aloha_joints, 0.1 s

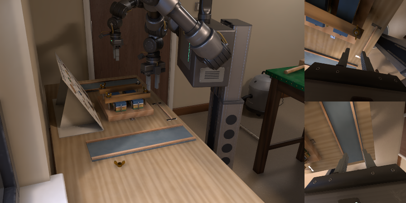R joints 127 45 -125 114 -72 20 -37, 479 -339 163, 0 1 -100, 21 -98 -1, 44. L joints 136 6 -123 144 -39 10 -28, 313 115 146, 0 0 -100, -91 -41 0, 34. Torso joints 716. Base. Camera 495 1386 661, -13 -90 -42, -99 13 2
[2.375, 0.107, -2.150, 2.510, -0.684, 0.173, -0.487, 0.31, 2.209, 0.778, -2.180, 1.990, -1.263, 0.349, -0.649, 0.40, 0.716, 0.000, 0.000, 0.000]

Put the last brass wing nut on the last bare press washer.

[2.523, 0.036, -2.506, 2.504, -0.378, 0.128, -0.587, 0.31, 2.206, 0.775, -2.180, 1.988, -1.261, 0.348, -0.649, 0.40, 0.717, 0.000, 0.000, 0.000]
